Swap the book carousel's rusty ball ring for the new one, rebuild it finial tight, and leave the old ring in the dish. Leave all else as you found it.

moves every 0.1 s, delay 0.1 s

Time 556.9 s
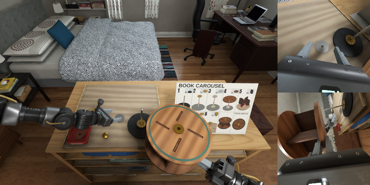C547 R547637298417499556499600501012e649597236 L465669364553565555572500431072e377587312

L506512506
L508517508
L510521509
L509520508
L506517505
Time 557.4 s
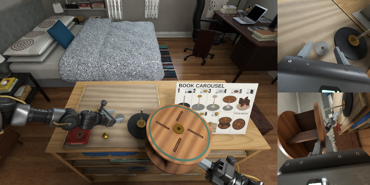C547 R547637298417499556499600501012e649597236 L468675367553565555572500431072e382592314

L502513503
L500509500
L500505499
L500502499
hold
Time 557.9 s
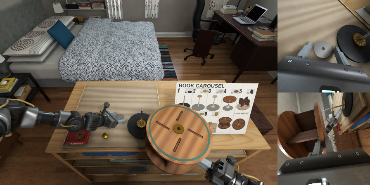C547 R547637298417499556499600501012e649597236 L469681369553565555572500431072e386596314

L500500500
L500500500500500500460
L500500500500500500460
L500499499500500500460
hold
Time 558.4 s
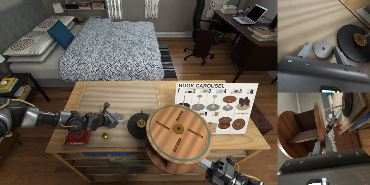C547 R547637298417499556499600501012e649597236 L469681369553565555572500431072e386596314

L500499499500500500460
L500499500501500500490
L500499500501500500490
L500496500500500500490
L499493499
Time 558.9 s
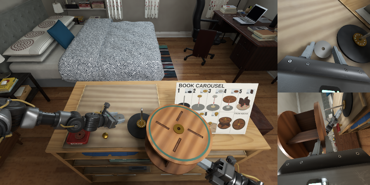C547 R547637298417499556499600501012e649597236 L469681369553564555572500431059e386596314

L499492500
hold
hold
L500500499
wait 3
L500491499e498493503
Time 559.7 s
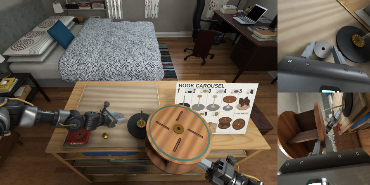C547 R547637298417499556499600501012e649597236 L469679369553565555572500431059e385595314

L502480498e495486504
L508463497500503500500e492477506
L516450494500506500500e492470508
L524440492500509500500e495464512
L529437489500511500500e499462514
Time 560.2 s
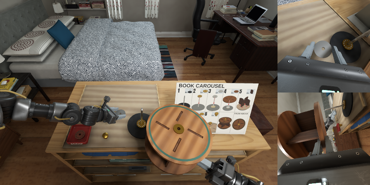C547 R547637298417499556499600501012e649597236 L473665368555565553569500428059e383588316

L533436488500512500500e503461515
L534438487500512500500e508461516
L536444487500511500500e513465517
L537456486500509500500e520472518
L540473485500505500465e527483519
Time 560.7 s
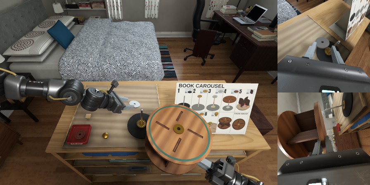C547 R547637298417499556499600501012e649597236 L487639363563564543556500417049e384570323

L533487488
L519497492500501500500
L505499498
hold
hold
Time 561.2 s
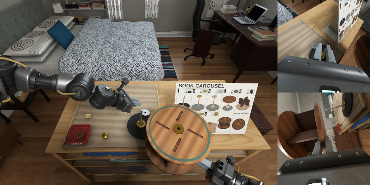C547 R547637298417499556499600501012e649597236 L499632358565564540552500415014e393566329

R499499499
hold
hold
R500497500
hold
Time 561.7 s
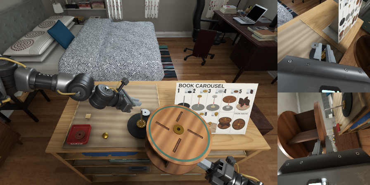C547 R547638298417499556499600501012e649597236 L499632359565564540552500415014e393566329

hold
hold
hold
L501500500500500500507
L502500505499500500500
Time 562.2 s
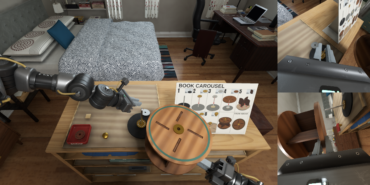C547 R547637298417499556499600501012e649597236 L499632359565564540552500415014e393566329

L504501511498501500522
L507503523496502501500
L510505534495503501525
L513506541494503501500
L513509540494503501515
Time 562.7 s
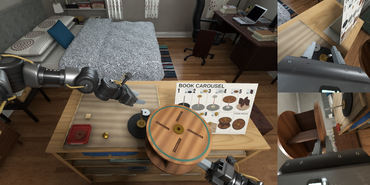C547 R547637298417499556499600501012e649597236 L502634368566567535550496413060e398565331

L511517532493503502500
L507527522493503502500
L503538510493503503500
L500545502494503503500
L499546498495503502500
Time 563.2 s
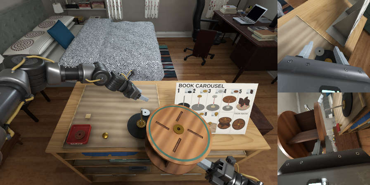C547 R547637298417499556499600501012e649597236 L506644380565572524546488412069e410569335

L499544497496502502500e517522499
L500539497497501501500e515520498
L501533497
L500525497
L501516498
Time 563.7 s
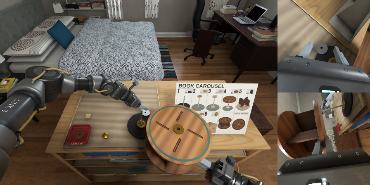C547 R547638298417499556499600501012e649597236 L506665379564575517543483411069e418579334

L500507499
hold
hold
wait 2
L501504499
L504509500
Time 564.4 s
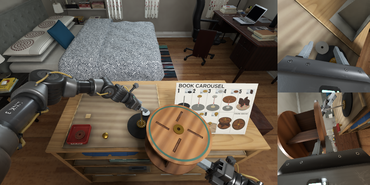C547 R547638298417499556499600501012e649597236 L506668379564575517543483411069e419582334

L508517499500499501500
L510521500
L509523498
L505520499500499500500
L502514498
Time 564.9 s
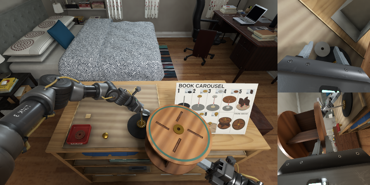C547 R547638298417499556499600501012e649597236 L509676379563575518544484412069e425588333

L500508498
hold
hold
hold
L500500500500500500460
L499500500500500500460
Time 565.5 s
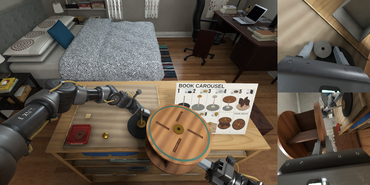C547 R547637298417499556499600501012e649597236 L510680378563575518545483412069e427591332

L499500500500500500460
L499499499500500500460
L500499499500500500490
L500499499500500500490
L500497500500500500490
L500494501
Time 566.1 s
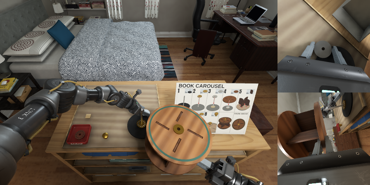C547 R547638298417499556499600501012e649597236 L510680378563575518545483412059e427591332

L500492501
hold
L500497500
hold
hold
hold
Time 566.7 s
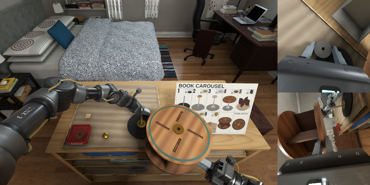C547 R547637298417499556499600501012e649597236 L510678379563575518545483412059e426589332

hold
L500491500501500500500
L499480501
L498462502503499499500
L497448502504498498500
L497435501506497497500
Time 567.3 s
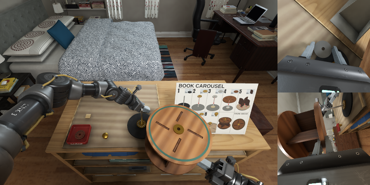C547 R547638298417499556499600501012e649597236 L510669379563575521546485412059e423585333

L496432499508497496500
L496434492510497496500e467465500
L495439483510497497500
L494449471509497497500
L492463461507497498500
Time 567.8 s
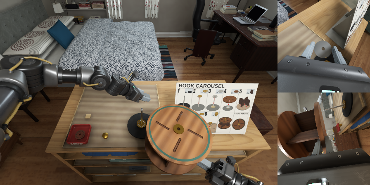C547 R547637298417499556499600501012e649597236 L508639376565568534550496413059e408569334

L490480456505498498500
L489492457503499499500
L491505467
L494510480
L497511491e498506498
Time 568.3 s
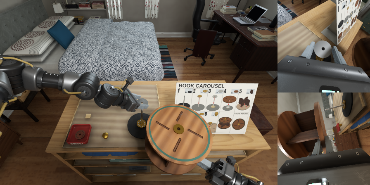C547 R548637298417499556499600501012e649597236 L504632358566564540552500415059e398567331

L499508497
hold
hold
L499500499
hold
hold
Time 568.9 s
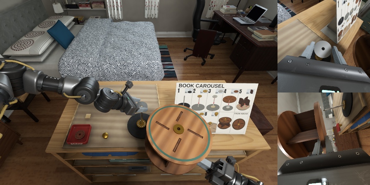C547 R547637298417499556499600501012e649597236 L503635357566564540552500415059e397569330

hold
L500501499
L501503499
L501506499
L500509499
L500512500
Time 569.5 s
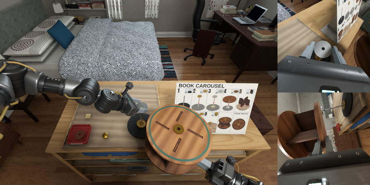C547 R547637298417499556499600501012e649597236 L503637357566564540552500415059e397570330

L500512500
L500510499
L500507499
L500504499
hold
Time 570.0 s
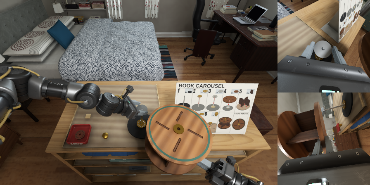C547 R547637298417499556499600501012e649597236 L504642357566564540552500415059e398574329

hold
hold
L499504499
L499510499
L499521499
L500529500
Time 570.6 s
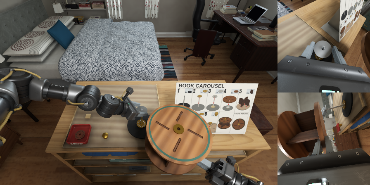C547 R547637298417499556499600501012e649597236 L503645357566564540552500415059e398576329

L500536500
L500538500e507524495
L499538499
L499538499
L499535499
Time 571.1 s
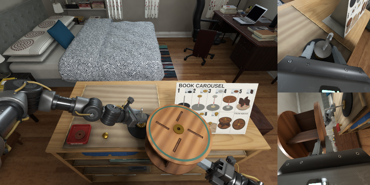C547 R547637298417499556499600501012e649597236 L504660357566564540552500415059e400587327

L500530499
L499523499
L500516499
L499510500
L500506500500500500513
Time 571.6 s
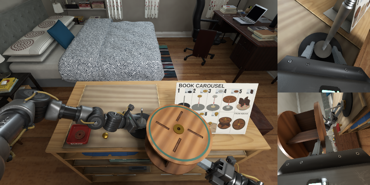C547 R547637298417499556499600501012e649597236 L504674357566564540552500415059e403596324

hold
hold
hold
L499500499
hold
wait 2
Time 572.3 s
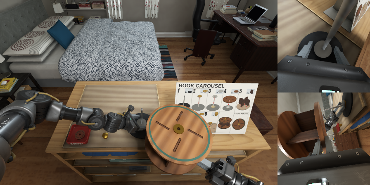C547 R547637298417499556499600501012e649597236 L503676357566564540552500415072e404597323

L498496499
L496491497
L489483494
L482477489500498501497
L472477487498492504500e476480498
L467480486495486507496e480479500
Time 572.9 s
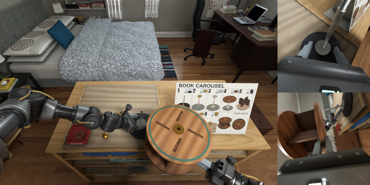C547 R547637298417499556499600501012e649597236 L500670355565564540553500415070e399593323

L464488487490478510500e492479505
L463495489487471513496
R499497501 L465498490486468513500
R496498503 L467498491486469512500
R492497504501501502500 L467498491485469510496
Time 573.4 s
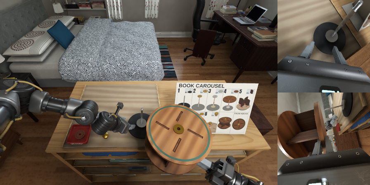C547 R547637298417499556499600501012e649597236 L484665349538579548579499439062e397584326

R483496508501502502500 L463497490482466509500e538477520
R473494513502503502500 L459497487479462508497e533471518
R464493520502505502500 L457496485476459506500e520465514
R461493526502508502500 L458497483475458503496e503468507
R461493530502511503500 L462498483476460500500e484480499
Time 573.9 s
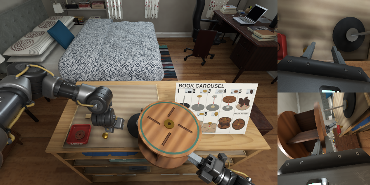C547 R540637302419500558500600500012e644605240 L468664344507593535599498484055e409573334

R461494532502515503500 L466500483478463497500e473492492
R463495531502519503500 L475507487483472497500
R465495530502522502500 L484514492489482497500
R469496529503524502500 L493517495494492498500
R473497528503526503500 L497514498498497499500
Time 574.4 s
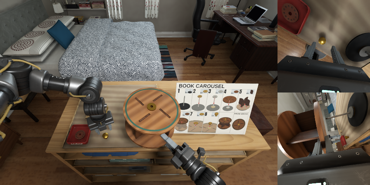C547 R522636316435500576500600500012e623627246 L454665337499600503592500540051e400570331

R475498526502527503500 L500508499
R475497524502526502500
R475498523502525501500e407525497
R477498521502522501500
R481499518502518500500
